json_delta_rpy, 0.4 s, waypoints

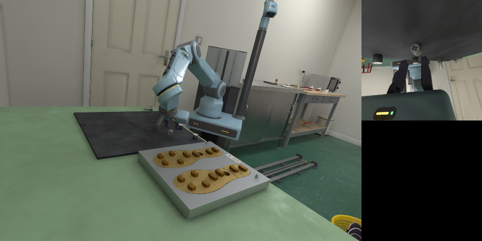R 605 -78 54, -57 -7 -82, 14 -99 -1, 29. Camera 1356 172 336, -92 -25 -31, -31 94 17

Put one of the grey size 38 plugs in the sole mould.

{"arm": {"position": {"x": 1.0, "y": -0.9, "z": -28.6}, "rotation": {"roll": 0.2, "pitch": -3.1, "yaw": 1.4}}}
